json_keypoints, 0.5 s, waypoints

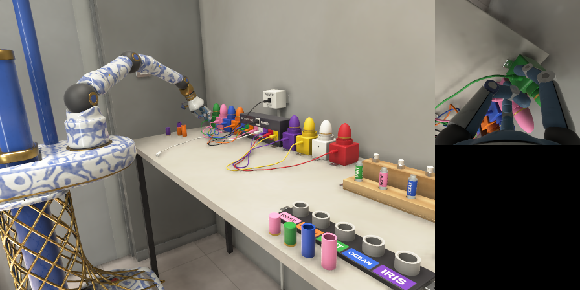R 708 311 48, 48 -1 -88, 88 0 48, 32, tips 0 28 103, 19 10 146, -19 10 146. Base. Camera -72 -1207 360, 47 84 -26, 86 -50 -7
{"arm": {"points": [650.2, 311.7, 153.2, 684.7, 310.8, 35.3, 730.4, 310.7, 60.2], "thumb": [0.0, 28.2, 102.5], "index": [19.4, 10.4, 146.3], "middle": [-19.2, 10.3, 146.2]}, "base": [0.0, 0.0, 0.000]}

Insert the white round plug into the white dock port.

{"arm": {"points": [616.6, 318.1, 167.9, 651.4, 313.5, 50.4, 695.7, 308.0, 74.7], "thumb": [0.0, 28.1, 101.9], "index": [18.4, 10.4, 146.3], "middle": [-18.2, 10.3, 146.2]}, "base": [0.1, 0.0, 0.000]}
